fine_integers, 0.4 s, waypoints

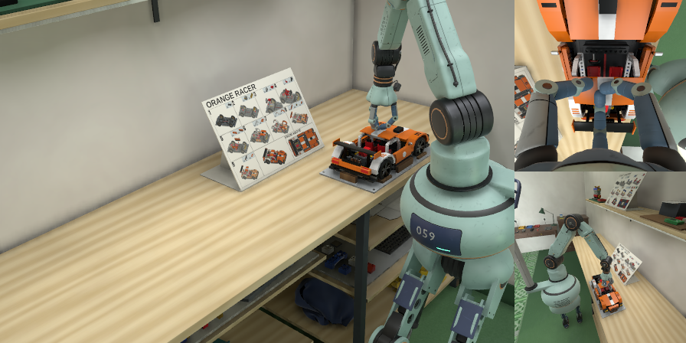R -256 -379 123, 1 -3 -100, 49 87 -2, 8, tips 0 -20 140, 7 4 137, -7 4 138. Base. Camera 1339 642 928, -63 -63 -45, -69 72 -5
-25623,-37908,12342,7910,30259,-453,828,0,-2029,14038,685,391,13733,-739,367,13757,0,0,0

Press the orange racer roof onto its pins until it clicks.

-25143,-37096,11025,7739,30080,40,5901,0,-3564,14867,3322,1902,14796,-3539,2059,14838,-45,37,-2
